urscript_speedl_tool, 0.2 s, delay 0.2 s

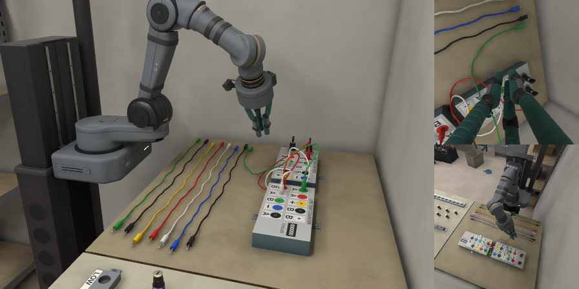R 140 383 1110, 22 87 45, -19 -42 89, 14. Base. Camera 1340, 0 36 93, 100 -1 0

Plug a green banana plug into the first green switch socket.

speedl(in_tool([0.096, 0.049, 0.182, -0.70, -0.20, 0.74]), a=5)
rq_move(228)
set_base([0.000, 0.000, 0.00])
